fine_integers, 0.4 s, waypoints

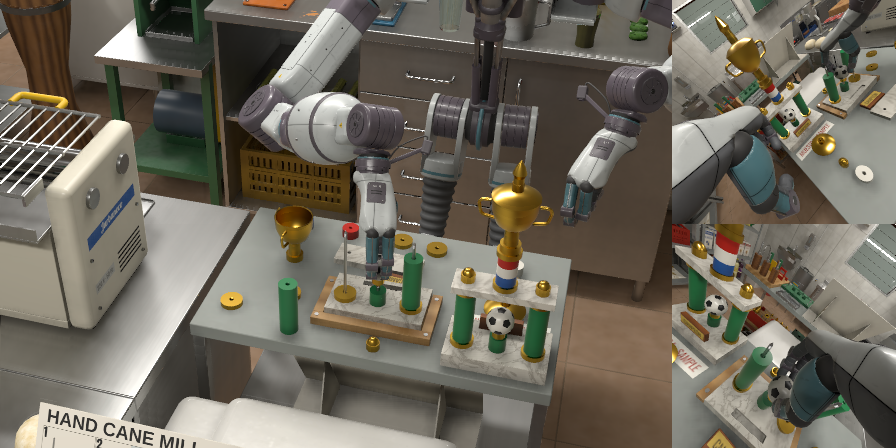R 717 -80 128, 0 -1 -100, 98 20 0, 36, tips 21 30 153, 34 86 155, 9 86 154. L 577 269 205, 0 0 -100, -94 33 0, 29, tips 24 -24 133, 24 -92 135, 9 -54 93. Base. Camera 2157 236 1273, -78 -22 -58, -27 96 0
71695,-8030,12813,19801,24255,-120,3584,2103,2976,15267,3366,8608,15456,856,8592,15401,57715,26949,20454,18195,-25552,-8,2933,2425,-2372,13343,2444,-9242,13493,854,-5448,9255,0,0,0

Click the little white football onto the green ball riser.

71918,-7864,11816,19797,24259,-116,2125,2610,7113,13744,3094,6390,14811,790,6688,14686,57684,26944,20476,18196,-25553,-8,2979,2426,-2300,13389,2429,-9245,13486,856,-5471,9225,-32,8,-5
